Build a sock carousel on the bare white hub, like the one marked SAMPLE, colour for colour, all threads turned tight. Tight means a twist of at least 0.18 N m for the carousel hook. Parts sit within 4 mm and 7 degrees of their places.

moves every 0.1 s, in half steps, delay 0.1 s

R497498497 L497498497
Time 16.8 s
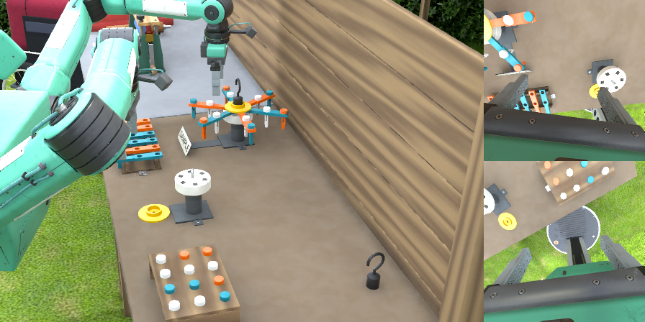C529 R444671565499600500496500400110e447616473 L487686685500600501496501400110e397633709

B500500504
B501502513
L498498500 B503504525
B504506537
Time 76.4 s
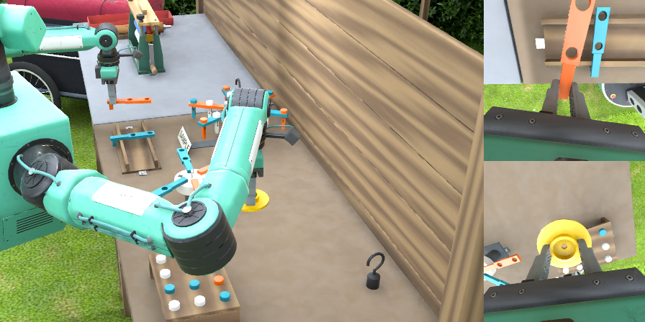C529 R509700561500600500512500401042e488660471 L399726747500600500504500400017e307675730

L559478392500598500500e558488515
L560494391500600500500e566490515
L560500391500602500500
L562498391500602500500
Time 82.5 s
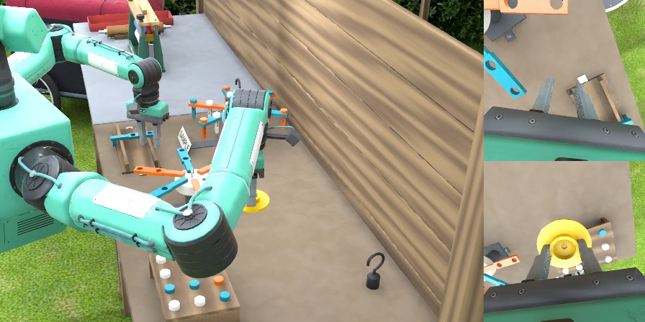C529 R509700560500600500512501401042e488661471 L437729680501600499404501530034e363673732

L441500587500396502500e407500512
L442500585500396500500e408498506
L442500585500396500500e407498501
L442500585500396502500
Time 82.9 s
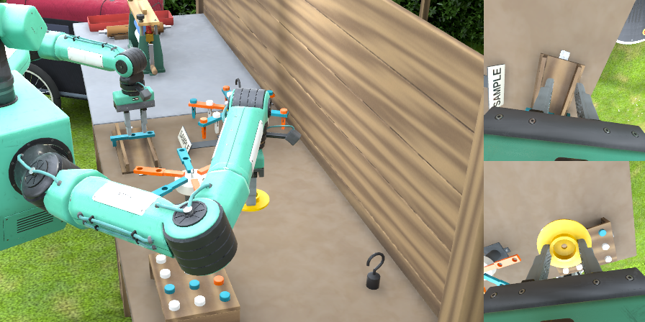C529 R509700560500600500512500401042e488660471 L424729698501600500412500453034e341673735

L441498587500398502500
L441498587502398500500
L442508585502396500500
L444524582500400500500
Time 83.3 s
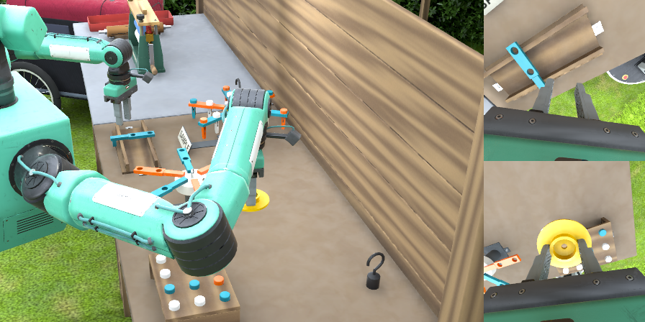C529 R509700561500600500512500401042e488660471 L411729717500600500470500405034e322674734

L453550569500416500500e452510487
L466572552500438500500
L482582527500464500500
L493578511500486500500
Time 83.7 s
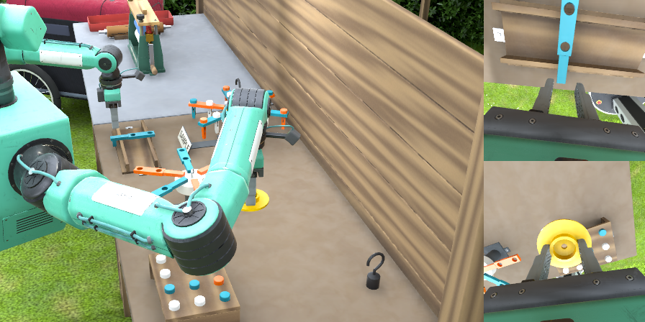C529 R509700561500600500512500401042e488660471 L402742731500600500526500403034e310677731

L498554500
L498530498
hold
hold
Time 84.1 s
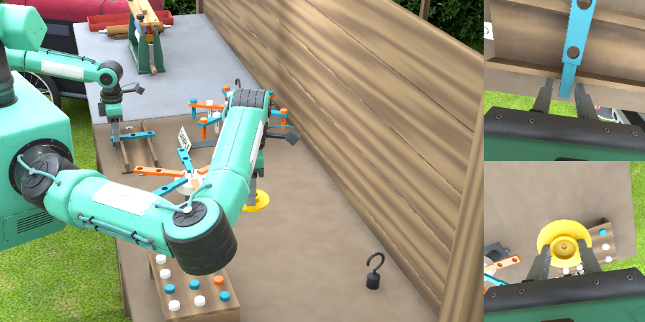C529 R509700561500600500512500401042e488660471 L401752731500600500529500404034e310680731

L500498500
hold
L498498498500500500466
hold
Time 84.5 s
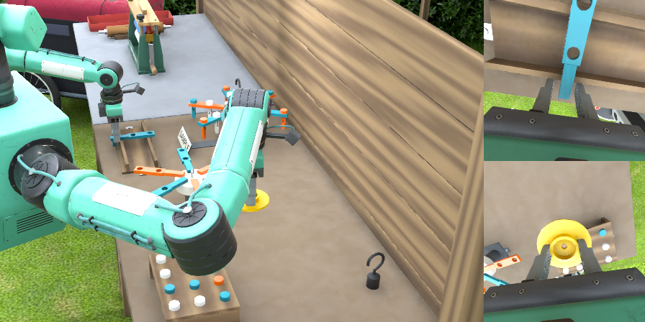C529 R509700561500600500512500401042e488660471 L401752731500600500529500404034e310681731

hold
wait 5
L500498498
hold
L498498498
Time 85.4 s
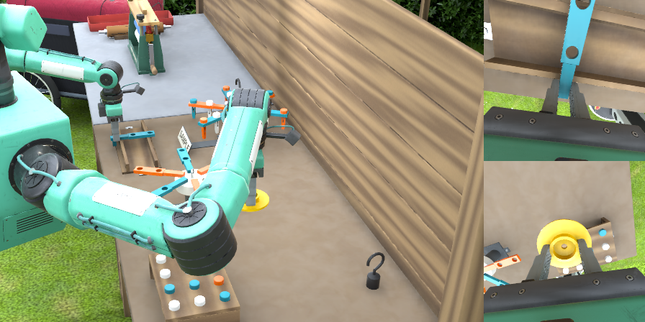C529 R509700561500600500512500401042e488660471 L402752731500600500529500404017e310681731

hold
hold
L498484500
L498464498
L501432496
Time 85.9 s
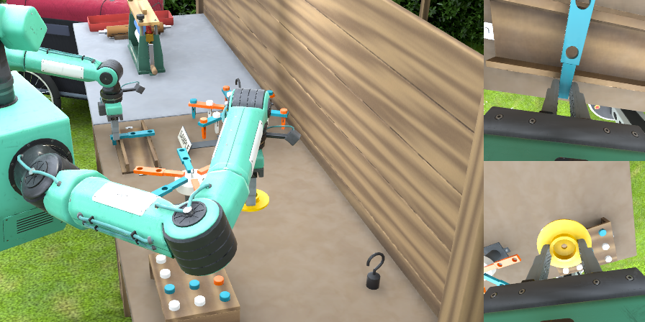C529 R509700561500600500512500401042e488660471 L401750731500600500529500404017e310680731

L504406493
Re502498502 L522394474500504500500e525470508
L546400451500508500500
L569426430502512500500
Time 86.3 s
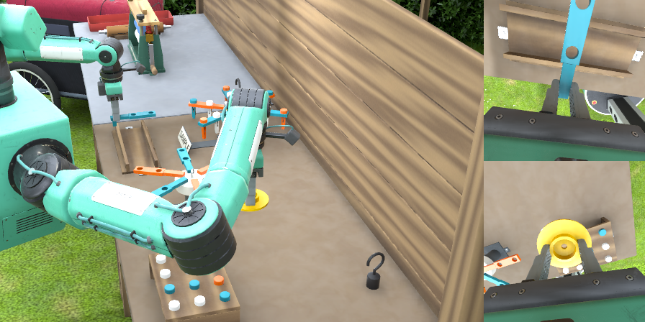C529 R509700561500600500512500401042e488660471 L405730727501600500527500404017e311676731

L583458414500516500500
L589482407500516500500e618484513
L587494405500516500500e622484505
L585498405498516500500e619488498
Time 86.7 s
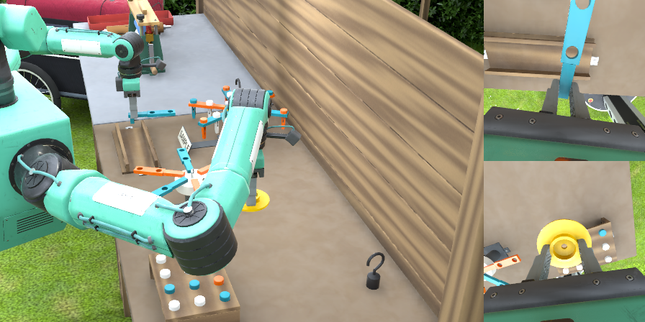C529 R509700561500600500512500401042e488660471 L424722709500600501516501401017e332672735

L585498405498516500500
L586498403498516498500
L586498403500516498500
L583498404500514498500e621492464
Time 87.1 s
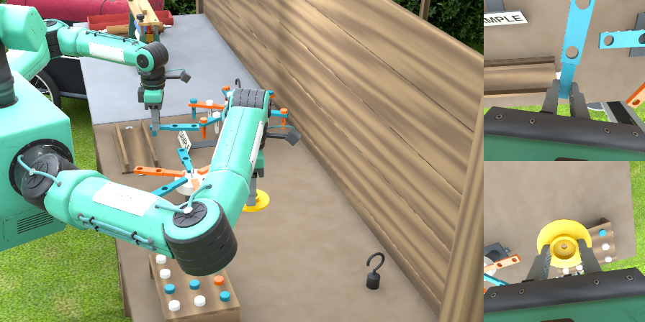C529 R509700560500600500512500401042e488660471 L444722689500600500504500400017e359670733

L582500402498516498500e619494455
L578498401498516500500e614498448
L576498398500516500500e612498439
L576498398500516498500e605500434
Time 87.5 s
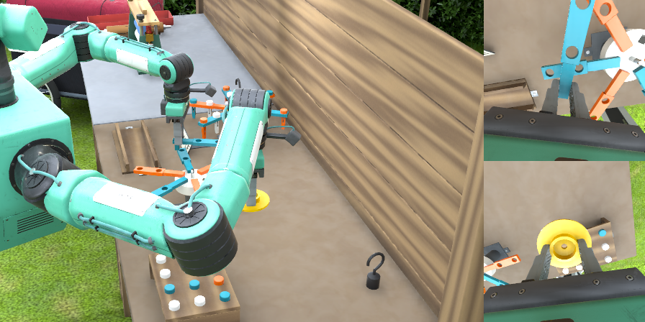C529 R509700560500600500512500401042e488660470 L462722667499600500492500400017e385668724

L573498398498516498500e598500428
L562498399498514498500e589500426
L552498407500512498500e576500429
L533498436500510498500e551500448
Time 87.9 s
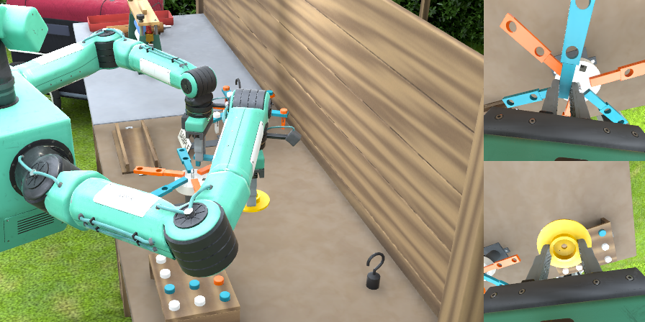C529 R509700560500600500512500401042e488660471 L478722645500600500481500402017e407668709

L516498465
L503498488498502500500
hold
hold
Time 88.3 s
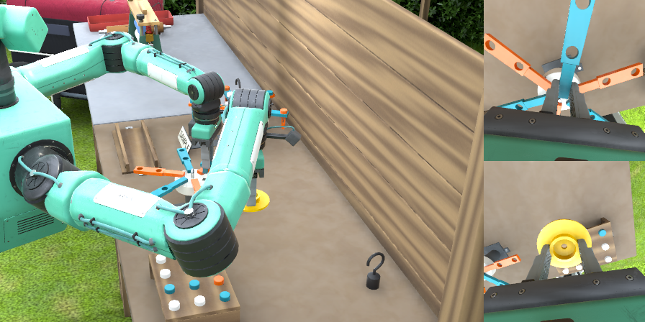C529 R509700560500600500512500401042e488660471 L482722638500600500477500403017e414668701

L498498500
L498500500
L496506501
L495512503
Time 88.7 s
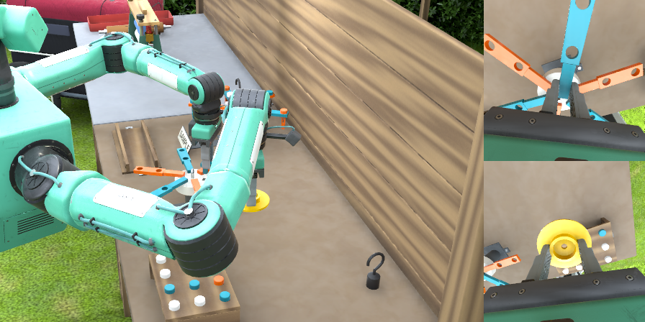C529 R509700560500600500512500401042e488660471 L482723638500600500477500403017e414668701

L496520501
L496528501
L498532502
L498532502
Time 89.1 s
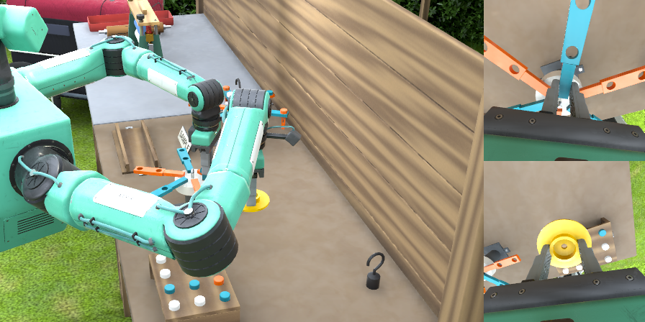C529 R509700560500600500512500401042e488660471 L482728638500600500477500403017e414670702

L496526499
L498516500
L498506502
hold
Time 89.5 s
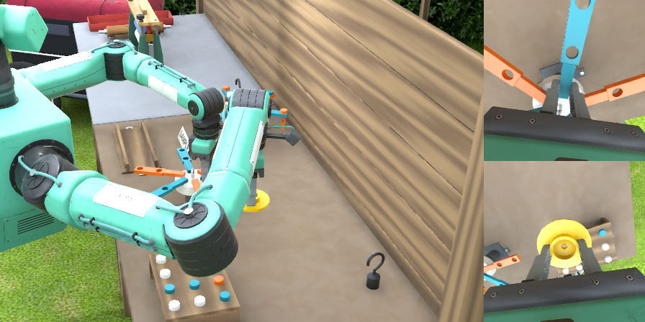C529 R509700560500600500512500401042e488660471 L482733639500600500477500403017e414674702

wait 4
L496500501
hold
hold
hold
L496500501500500500511
hold
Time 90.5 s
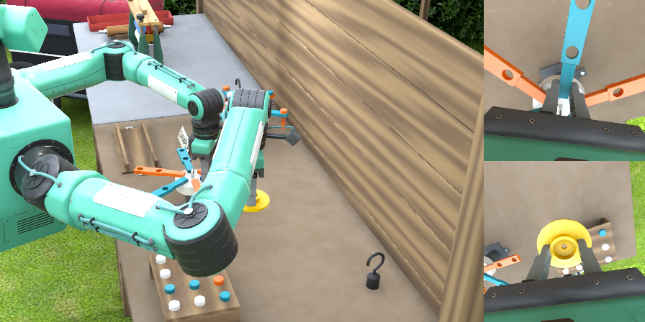C529 R509700560500600500512500401042e488660471 L482733639500600500477500403017e414674702

hold
hold
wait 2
R491498510500506500500 L498484502
R486500527500512500500 L498464502
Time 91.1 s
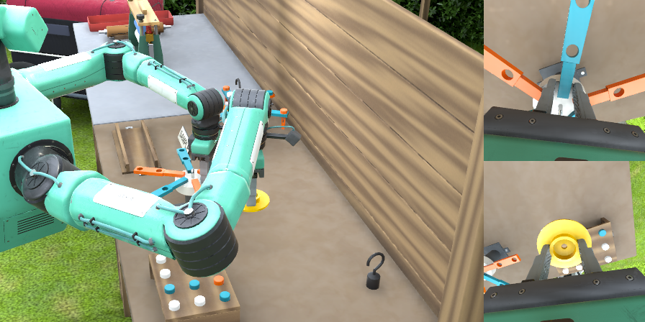C529 R509700561500600500511501401042e488660471 L481733639500600500477500403028e414674702

R470506561500524500500 L493434505e496460501
R456512595500536500500 L485408511
R446520613500544500500 L464394531
R442530620502548500500e546446613 L439398554
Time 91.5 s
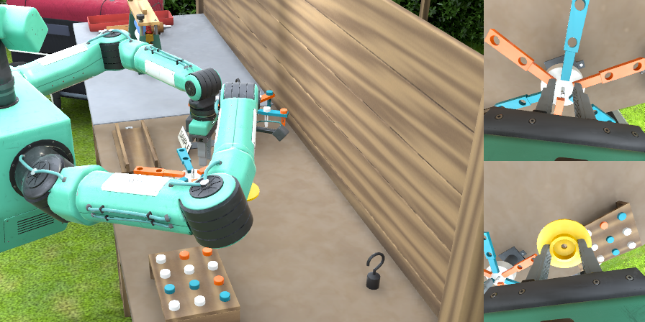C529 R502702576500600500490500401042e494653481 L479718640500600500477500403028e412666703

R439536624502550500500e541448624 L418412572
R439538624502550500500e537456636 L406432581
R441540622502550500500e529466642 L403460585500500500500
R441542622502550500500e520474648 L403486585
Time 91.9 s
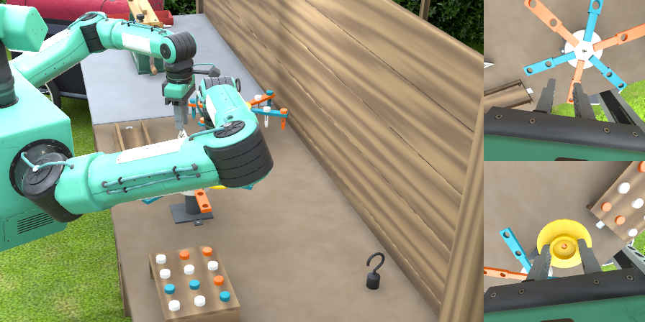C529 R490711602500600499454499411042e503642507 L462700656501600500477500403028e396658715

R441538622502550500500e509482650 L403498585
R444532621502550500500e499486648 L403500585
R445524617502546500500e489490639 L401500584
R449516605502542498500 L401500584
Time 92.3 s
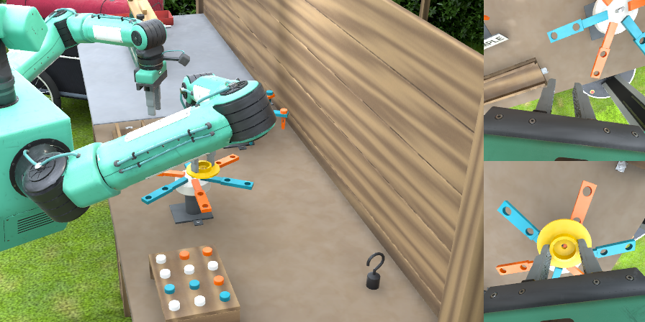C529 R478719627500600499425499434042e505637539 L441700674501600499477500403028e372660728

R463508572502530498500 L401500584e371516526
R481502539502518500500 L403498583
R493500513 L406498579502500500500
L408498578
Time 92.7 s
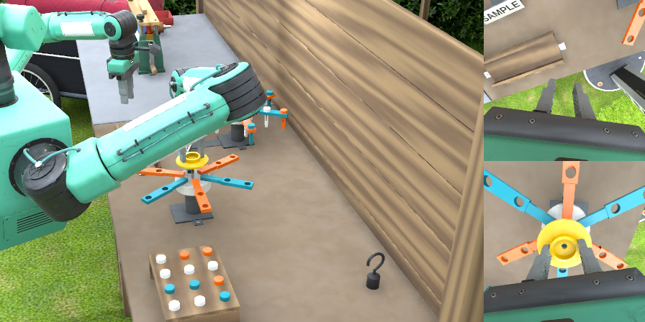C529 R471721641500600499414499450042e501635558 L419700693501600499477499403028e343664734

R500498498 L413498577
L421498568
L444498547
L470498524
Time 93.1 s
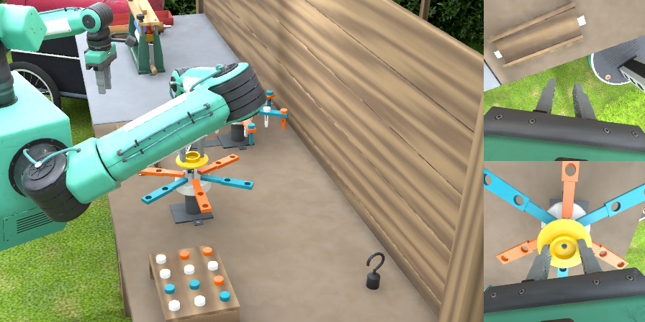C529 R471721642500600499414500450042e501636559 L401700708501600499477499403028e317669732

L490498506
hold
hold
hold
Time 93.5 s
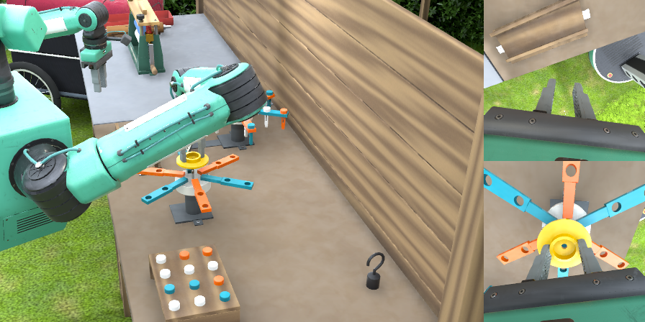C529 R471721642500600499414499450042e501636559 L399700710501600499477500403028e312670731

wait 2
L501496496
L503496495
L503498495
hold
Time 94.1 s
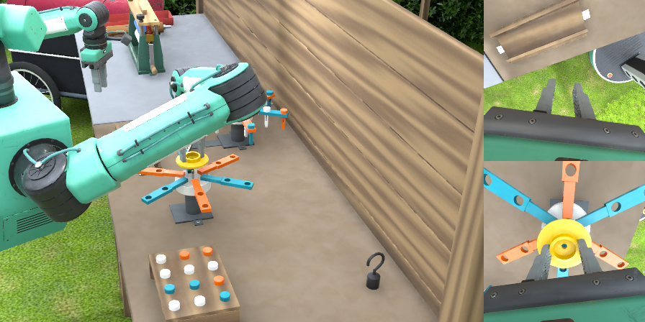C529 R471721642500600499414500450042e501636559 L399700710501600499477500403028e312670731

hold
R499498496
R500502490
R500508484502500500500
R500516484
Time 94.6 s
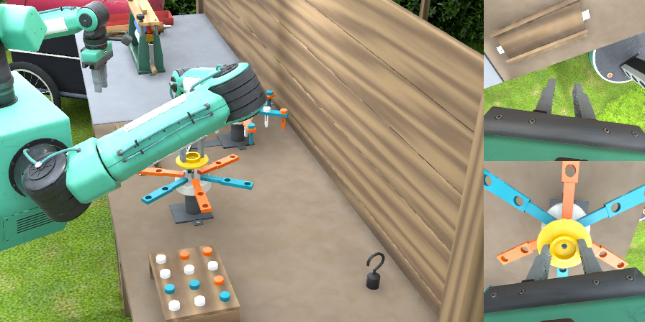C529 R471721641500600499414500449042e501636558 L399700710501600499477500403028e313670732

R501522488
R500526492
R499526496
R498520498
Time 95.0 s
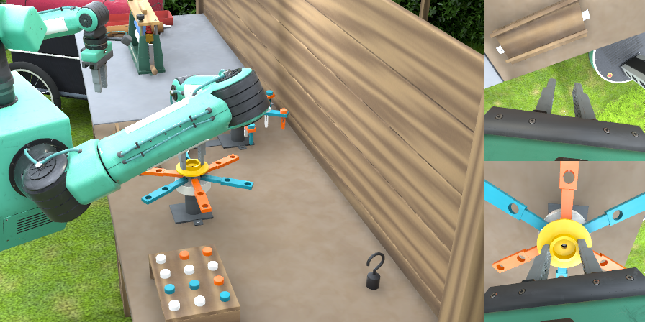C529 R471726639500600500414500450042e503638557 L399700710501600499477500403028e313670732

R498514498
R500508498
hold
hold
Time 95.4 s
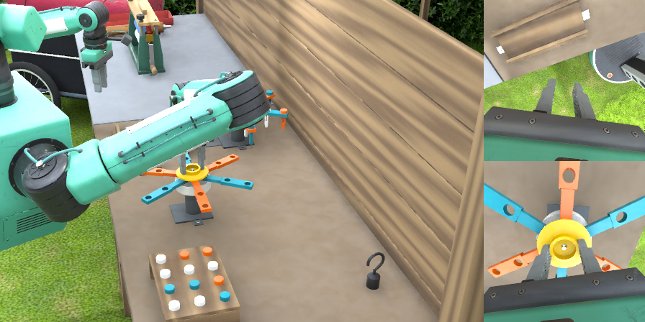C529 R471729639500600500414500450042e503639558 L399700710501600500477500403028e313670732

hold
R501498496
R501490496
R498488498
hold
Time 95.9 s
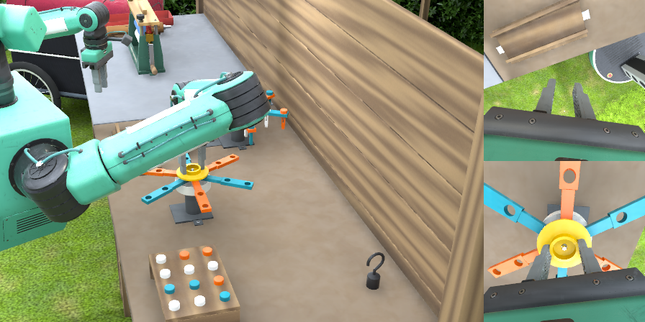C529 R471728639500600500414500450042e503639557 L399700710501600499477500403028e313670732

R498502498
R500506498
R501510496
R501508496
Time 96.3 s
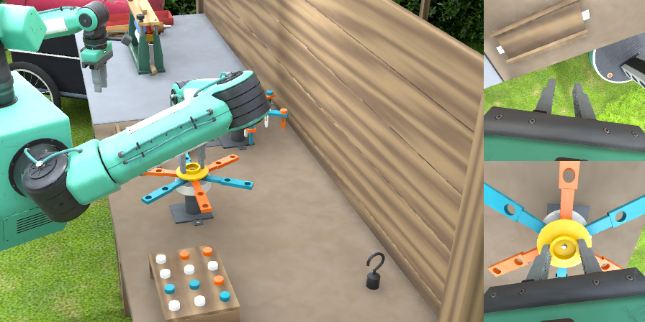C529 R471729639500600500414500449042e503639558 L399700710501600499477500403028e313670732

R499506496
hold
hold
R499492496
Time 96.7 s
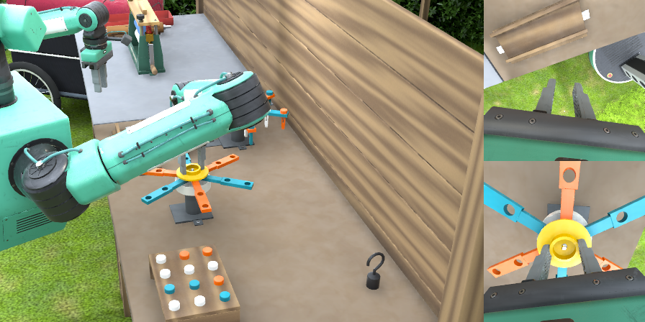C529 R471729639500600500414500449042e503640558 L399700710501600500477500403028e313670732

R499478496e495486497
R500468498 L499496496
R498468498
R498478498
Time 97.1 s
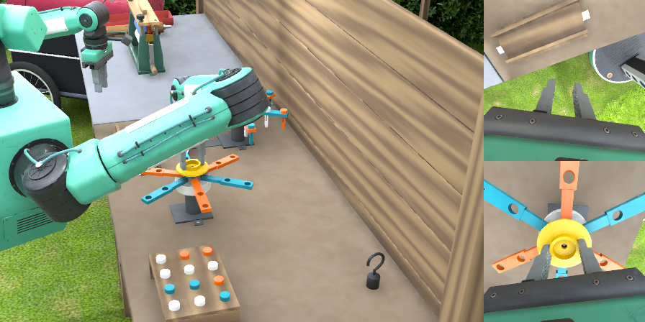C529 R471725639500600500414500449042e502637557 L399700710501600499477500403028e313670732

hold
hold
hold
R499506496
R499514496502500500500
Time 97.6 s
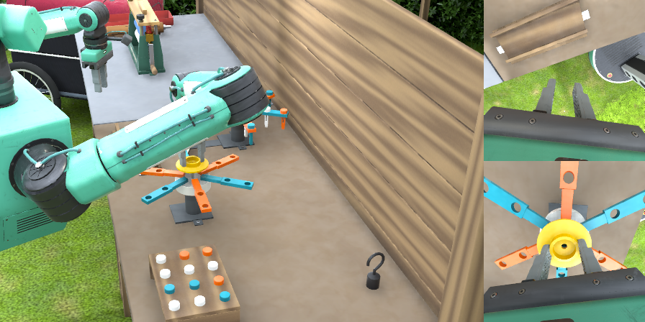C529 R471723639500600500414500450042e502636556 L399700710501600499477500403028e313670732

R500522498
R500526498
R500524498
R499518496
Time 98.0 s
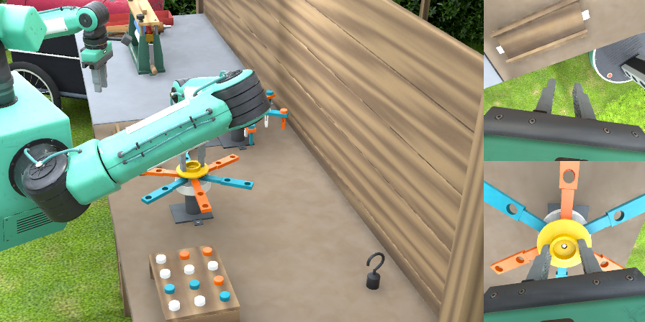C529 R471728639499600501414500450042e503639557 L399700710501600499477500403028e313670732

hold
R500500498
R500500498
hold
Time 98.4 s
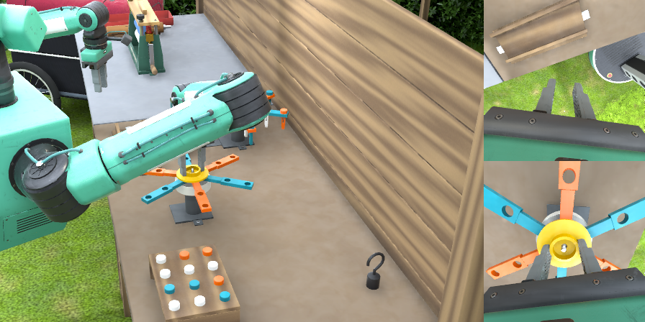C529 R471730639499600501414500450042e503640557 L399700710501600499477500403028e313670732

hold
hold
R498500498500500500510
hold
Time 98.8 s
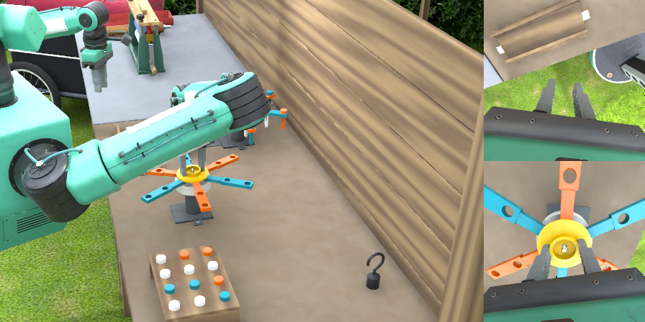C529 R471730639499600501414500450042e503640557 L399700710501600499477500403028e313670732

hold
R500498498
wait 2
R499482496
R501470496502500500496
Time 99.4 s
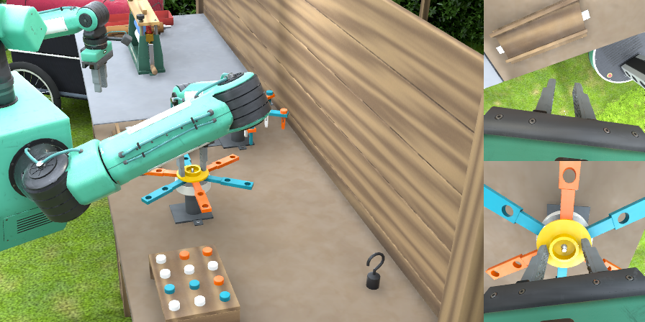C529 R471730639499600500414500449052e503640558 L399700710501600499477500403028e313670732

R506474493
R516488485500496500500
R547496466500486498500e510504457
R578500444500478498500e516512428
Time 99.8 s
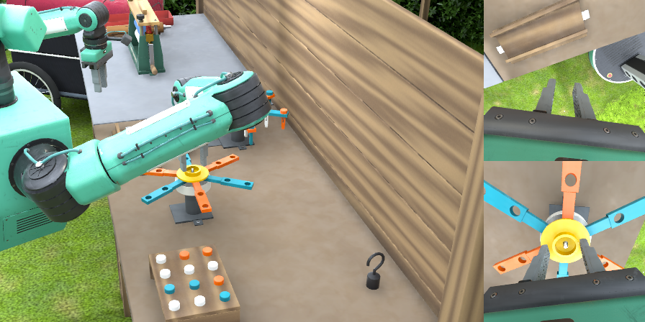C529 R473726638499600501414500448048e504639554 L399700710501600499477500403028e313670732

R600502428500474500500e521524408
R610502422500470500500e518532404
R612504421498468498500e511532408
R610506422498468498500e505530415
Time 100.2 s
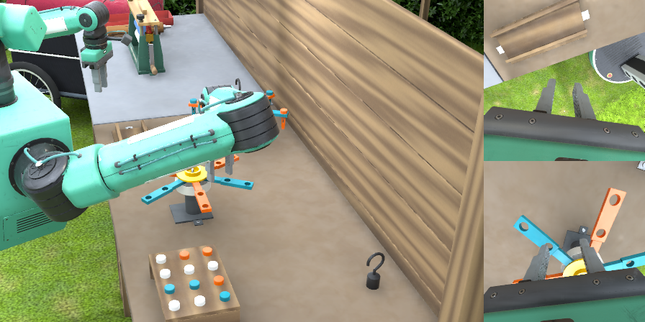C529 R493726624499600501426500433048e507643535 L399700710501600500477500403028e313670732

R610508422500468500500e502532420
R610510421500468500500e499532430
R613512419498468498500e497530440
R612510423498470498500e497530450
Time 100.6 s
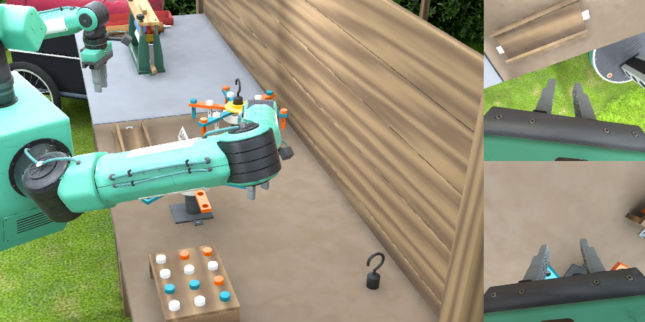C529 R518728607499600501444500417048e508650517 L399700710501600499477500403028e313670732

R610510422500470498500e496528456
R610510422500468498500e497524469
R610508422498468498500e499522479
R611508425498468498500e501522488
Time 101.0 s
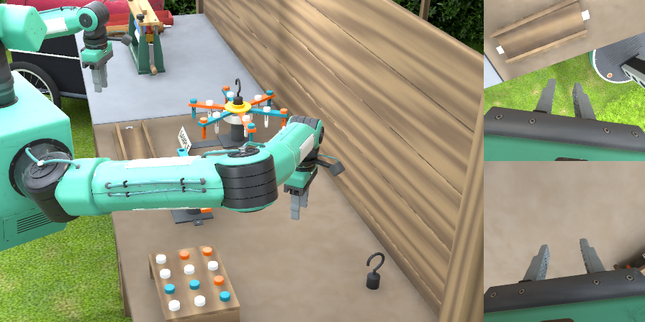C529 R542731591499600501464501407048e507655506 L399700710501600500477500403028e313670732

R612506423500468498500e503518497
R610504424500468498500
R605500427498470498500
R595500435498472498500
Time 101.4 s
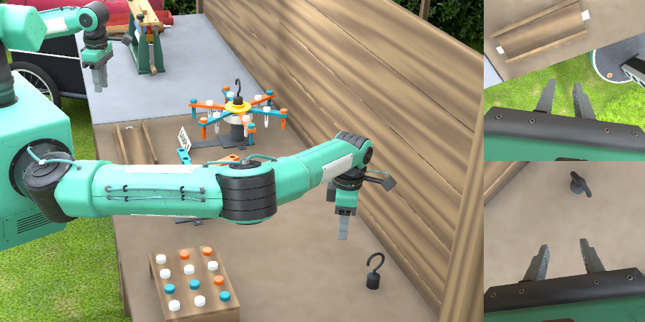C529 R567733574499600501488501401048e507660504 L399700710501600500477500403028e313670732

R567498456498480498500
R536498477500488498500
R514496493
hold
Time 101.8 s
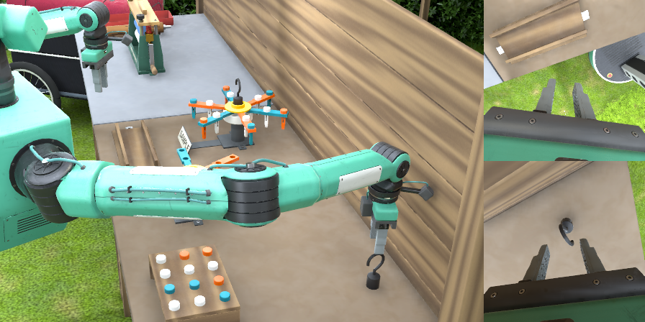C529 R582733563499600501503501400048e509663507 L400700710501600500477500403028e313670732

hold
hold
hold
hold
